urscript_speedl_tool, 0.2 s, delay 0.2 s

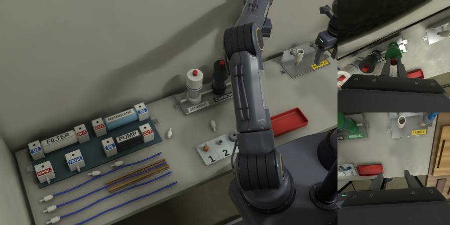R 538 1058 1022, 0 100 -1, 91 1 42, 60. L 289 1087 1105, 0 100 0, 100 0 -7, 17. Base. Camera 1281, 0 80 60, 100 0 0

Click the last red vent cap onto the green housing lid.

speedl(in_tool([0.000, 0.000, 0.000, 0.00, 0.00, 0.00]), a=5) # right
rq_move(115) # right
speedl(in_tool([0.002, 0.000, 0.034, 0.00, 0.00, 0.00]), a=5) # left
rq_move(255) # left
set_base([0.000, 0.000, 0.00])
